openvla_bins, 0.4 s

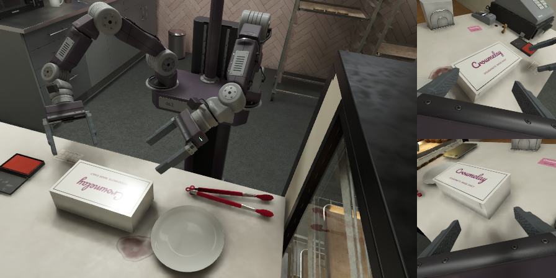R -428 23 880, 34 92 -19, -87 24 -42, 110. L -146 42 763, -81 58 8, -37 -60 71, 110. Camera 690, 9 -78 -62

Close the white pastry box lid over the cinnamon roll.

done
